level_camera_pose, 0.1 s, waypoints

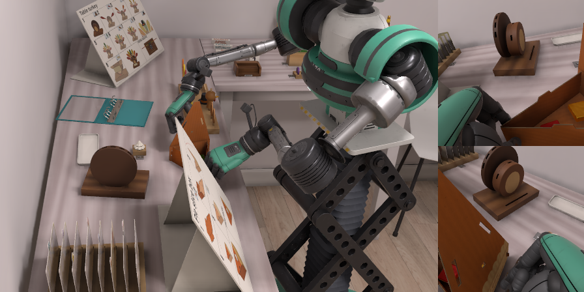R -47 917 1652, 32 86 -39, -88 13 -45, 0, tips 21 44 80, 18 46 124, 6 44 75, -10 40 66, -23 39 60. L 29 949 1508, -30 91 30, 86 12 50, 0, tips 15 -40 123, 15 -62 126, 7 -45 63, -10 -43 56, -22 -42 51. Base. Camera 978, 3 50 87, 100 -5 0
R488729663532586461412513455000t500500500i500500500m500500500r500500500l500500500 L507737627470591530586512550000t500500500i500500500m500500500r500500500l500500500 B500500500

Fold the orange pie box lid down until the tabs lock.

R489720662532586461412513454000i499501501m500499500 L507738627470591530586512550000t502483493i504522492 B499500500
